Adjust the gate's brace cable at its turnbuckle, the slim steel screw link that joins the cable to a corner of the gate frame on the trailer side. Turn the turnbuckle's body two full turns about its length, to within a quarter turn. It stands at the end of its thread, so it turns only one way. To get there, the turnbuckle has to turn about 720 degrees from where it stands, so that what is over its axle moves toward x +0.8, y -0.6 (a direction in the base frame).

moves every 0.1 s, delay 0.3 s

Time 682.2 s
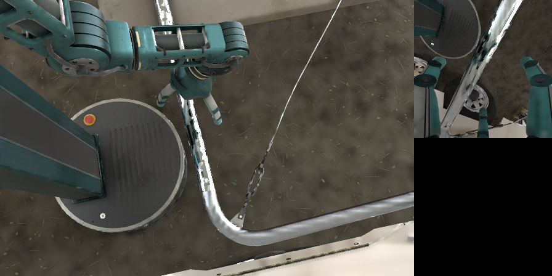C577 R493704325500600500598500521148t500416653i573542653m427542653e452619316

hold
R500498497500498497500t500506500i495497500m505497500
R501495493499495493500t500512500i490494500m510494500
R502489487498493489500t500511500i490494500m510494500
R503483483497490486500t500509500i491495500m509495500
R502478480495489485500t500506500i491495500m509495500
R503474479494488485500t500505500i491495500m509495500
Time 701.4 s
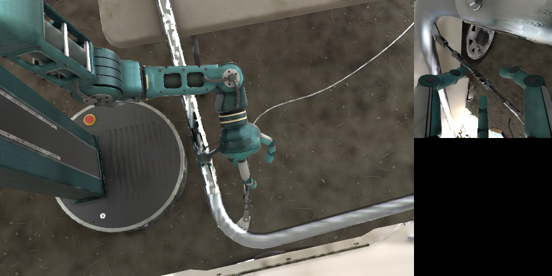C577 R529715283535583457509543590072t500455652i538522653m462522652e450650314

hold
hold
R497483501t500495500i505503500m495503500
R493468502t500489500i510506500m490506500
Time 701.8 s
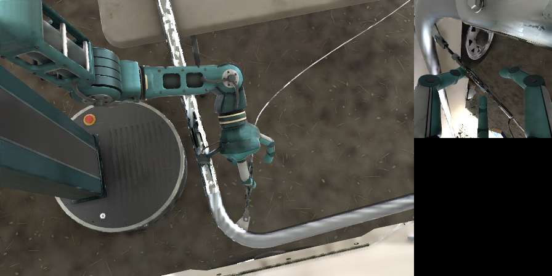C577 R529715283534583457510543590072t500455652i538522653m462522652e450650314

R486459504t500487500i511507500m490506500
R481458505t500491500
R477460506t500497500
R478467506
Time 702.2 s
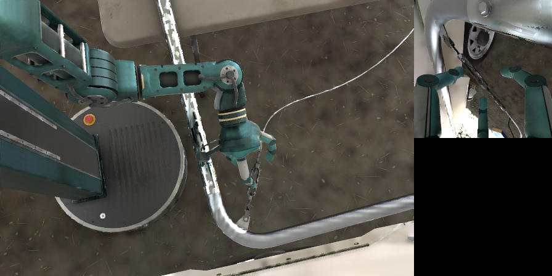C577 R527706283534583457509542590087t500447653i545526653m455526652e444651313

R485480504
hold
hold
hold
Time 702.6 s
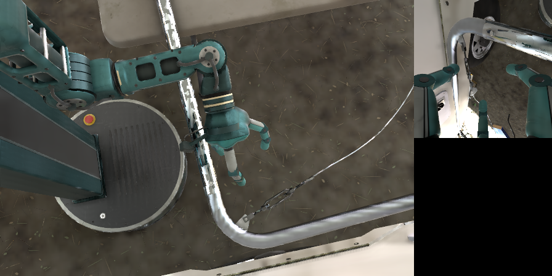C577 R518692285535583457510542590099t500442653i550529653m450529653e435651312

hold
hold
hold
hold
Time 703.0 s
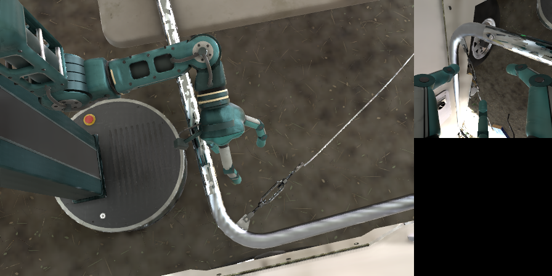C577 R518691286534583457510543590099t500442653i550529653m450529653e435651312

hold
hold
hold
hold
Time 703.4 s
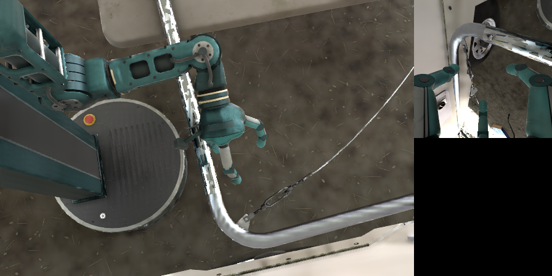C577 R518691286534583457510543590099t500442653i550529653m450529653e435651312

hold
hold
hold
hold
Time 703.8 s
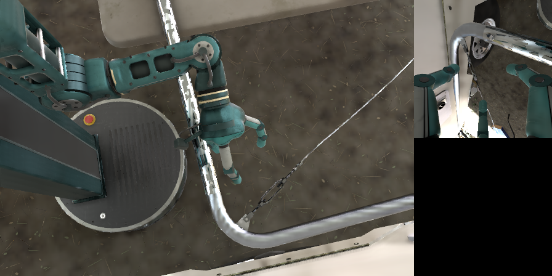C577 R518691286534583457510543590099t500442653i550529653m450529653e435651312

hold
hold
hold
hold
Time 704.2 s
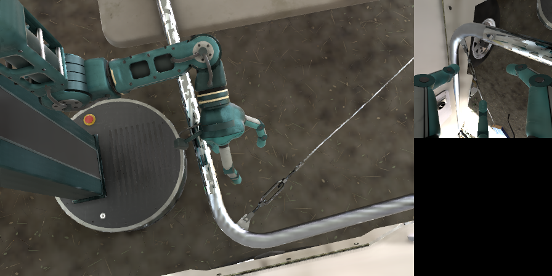C577 R518691286534583457510543590099t500442653i550529653m450529653e435651312

hold
hold
hold
hold
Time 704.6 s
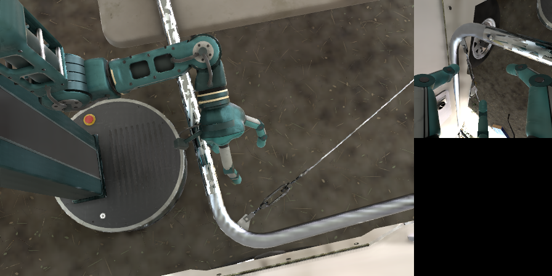C577 R518691286534583457510543590099t500442653i550529653m450529653e435651312

done
